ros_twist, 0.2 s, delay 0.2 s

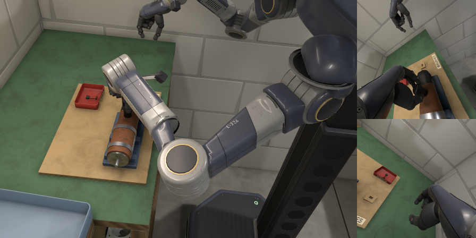R 483 -286 1055, 6 0 -100, 100 -5 6, 17, tips 15 25 124, 15 70 126, 7 44 74, -10 40 66, -21 39 59. L 504 12 988, 0 0 -100, -23 97 0, 21, tips 16 -30 124, 24 -65 125, 6 -66 125, -10 -41 57, -22 -41 52. Base. Camera 338 762 1685, 1 -72 -70, -99 -8 8

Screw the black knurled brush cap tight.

right_twist: {linear: {x: 0.000, y: 0.000, z: 0.000}, angular: {x: 0.00, y: 0.00, z: 0.00}}
right_gripper: {position: 0.017}
right_thumb: {thumb_x: 0.000, thumb_y: 0.000, thumb_z: 0.000}
right_index: {index_x: 0.000, index_y: 0.000, index_z: 0.000}
right_middle: {middle_x: 0.000, middle_y: 0.000, middle_z: 0.000}
right_ring: {ring_x: 0.000, ring_y: 0.000, ring_z: 0.000}
right_little: {little_x: 0.000, little_y: 0.000, little_z: 0.000}
left_twist: {linear: {x: 0.001, y: 0.000, z: -0.001}, angular: {x: 0.00, y: 0.01, z: -2.01}}
left_gripper: {position: 0.006}
left_thumb: {thumb_x: 0.000, thumb_y: 0.000, thumb_z: 0.000}
left_index: {index_x: 0.000, index_y: 0.000, index_z: 0.000}
left_middle: {middle_x: 0.000, middle_y: 0.000, middle_z: 0.000}
left_ring: {ring_x: 0.000, ring_y: 0.000, ring_z: 0.000}
left_little: {little_x: 0.000, little_y: 0.000, little_z: 0.000}
cmd_vel: {linear: {x: 0.000, y: 0.000}, angular: {z: 0.00}}
